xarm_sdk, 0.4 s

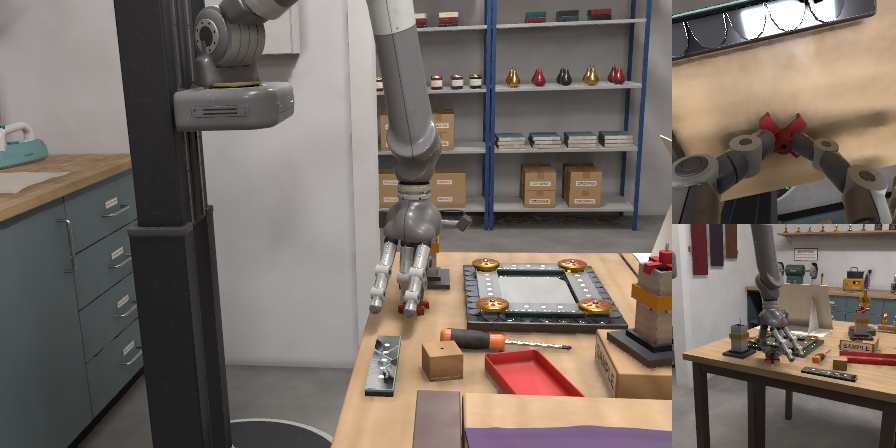R 438 -263 33, -2 -6 -100, -29 -96 6, 13, tips 0 -20 175, 30 119 162, 0 16 178, -30 119 162. Camera 454 -1508 485, -12 96 -25, 99 11 -4
arm.set_servo_cartesian([437.6, -263.3, 33.2, 176.5, -0.1, -16.8])
arm.set_gripper_position(73)
arm.move_thumb(0.0, -20.3, 175.5)
arm.move_index(30.3, 119.0, 161.8)
arm.move_middle(0.0, 16.1, 177.7)
arm.move_ring(-30.3, 119.3, 161.6)

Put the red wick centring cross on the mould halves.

arm.set_servo_cartesian([437.0, -261.6, 54.0, 176.5, -0.1, -18.3])
arm.set_gripper_position(0)
arm.move_thumb(0.0, -12.0, 172.8)
arm.move_index(30.3, 106.6, 170.1)
arm.move_middle(0.0, 3.1, 173.3)
arm.move_ring(-30.3, 106.9, 169.9)
